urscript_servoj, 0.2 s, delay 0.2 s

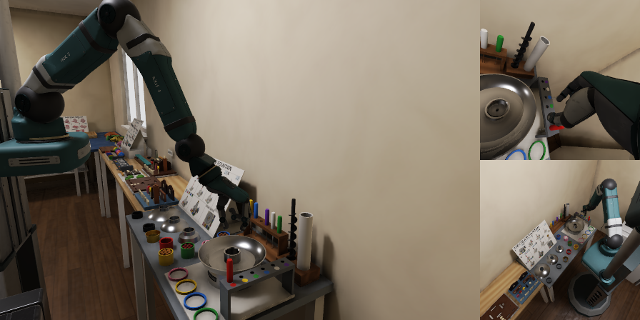R joints 32 47 110 -14 -1, 541 -284 226, -1 0 -100, 85 -52 -1, 17, tips 15 24 124, 15 69 125, 7 43 73. Torso joints 842. Base. Camera 325 -962 564, 31 92 -22, 95 -32 0
servoj([0.5612, 0.8250, 1.9200, -0.2428, -0.0133])
rq_move(209)
set_thumb([0.015, 0.024, 0.124])
set_index([0.015, 0.069, 0.125])
set_middle([0.007, 0.043, 0.073])
set_torso([0.842])
set_base([0.000, 0.000, 0.0000])

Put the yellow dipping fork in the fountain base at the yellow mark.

servoj([0.3709, 0.8474, 1.8964, -0.2441, -0.0041])
set_thumb([0.015, 0.023, 0.124])
set_index([0.015, 0.070, 0.125])
set_base([0.000, 0.000, -0.0002])
